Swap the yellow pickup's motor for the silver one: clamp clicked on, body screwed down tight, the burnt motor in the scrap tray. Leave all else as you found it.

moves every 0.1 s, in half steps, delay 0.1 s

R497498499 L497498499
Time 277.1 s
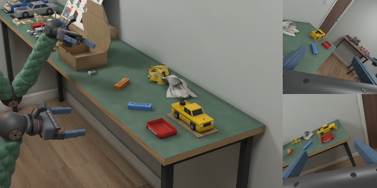C525 R450681592583520552548521415110e354784582 L439672752575512435444460427110e328766814

R497496499 L497494499
R497488499e501490502 L498488501e502490499
R498478501e502480503 L498478501e501480497
R498468501e500470504 L497468499e501470497
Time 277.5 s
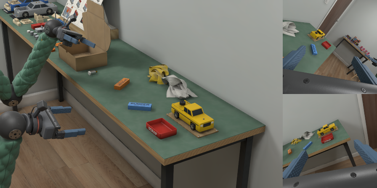C525 R450680592583520552548521415110e355783582 L440671752575512435444459427110e328765815

R497462499e501464502 L497462499e502464499
R497452499e505458497 L497452499e505458501
R497444499e512452493 L498444501e511452503
R497448499e510454497 L498446501e510454501
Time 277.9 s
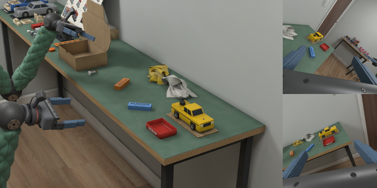C525 R450671592583520552548521415110e355775582 L439662751575512435444460427110e329757815

R499452498e504456500 L498452501e504456500
R498456501e501458502 L497458499e501460497
R498456501e501460502 L497458499e501460497
R497454499e503458501 L497456499e503460498
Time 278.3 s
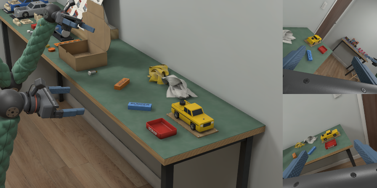C525 R450661592583520552548521415110e356766581 L439652752575512435444460427110e329747815

R497456499e501460502 L497458499e501460497
R497456499e501460502 L497456499e502460499
R497458499e500460504 L497458499e502460499
R497456499e501458502 L498456501e502458499
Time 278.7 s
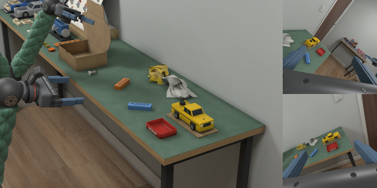C525 R450652592583520552548521415110e356757581 L439643751575512435444460427110e329738815

R498458501e499458503 L498456501e501458497
R497456499e502458503 L496456500e501460497
R497454499e504458502 L496454500e503458498
R497454499e503458501 L497454499e504458500
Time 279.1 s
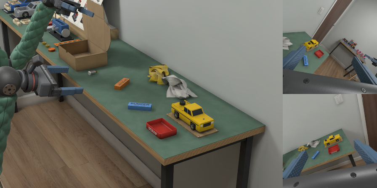C525 R450643592583520552548521415110e356748581 L439634752575512435444460427110e329729815

R498456501e503458501 L498454501e504458500
R497458499e503460501 L497458499e503460498
R497456499e501460502 L497458499e502460499
R497456499e502458503 L497456499e501460497
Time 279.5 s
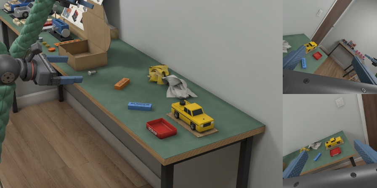C525 R450634592583520552548521415110e356739581 L439625751575512435444460427110e330720815

R497456499e500458504 L498456501e501458497
R497456499e502458503 L498456501e502458499
R497456499e501460502 L497458499e502460499
R498460501e500460504 L497460499e501462497
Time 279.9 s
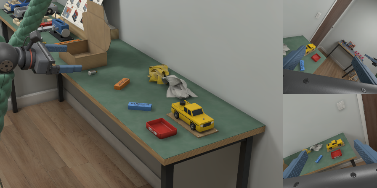C525 R450625592583520552548521415110e356730581 L440616752575512435444460427110e329711815

R498466501e493464508 L497466499e494464494
R497476499e492472510 L497474499e494472494
R496486500e497486506 L496484500e500486496
hold
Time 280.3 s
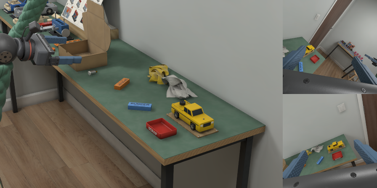C525 R450619592583520552548521415110e354722582 L439610751575512435444460427110e328703814

hold
R499496498 L500496500
hold
hold
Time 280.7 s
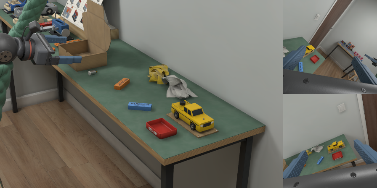C525 R450619592583520552548521415110e354722582 L440610752575512435444459427110e328703814

B501498500
B506493502
B513484505
B520475507
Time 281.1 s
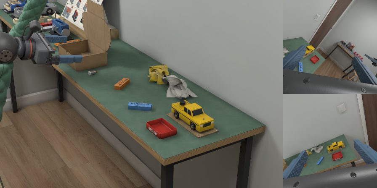C525 R451618592583520552548520415110e355721581 L440609751576512436445460427110e329703813

B525468508
B532460510
B536454512
B539450513
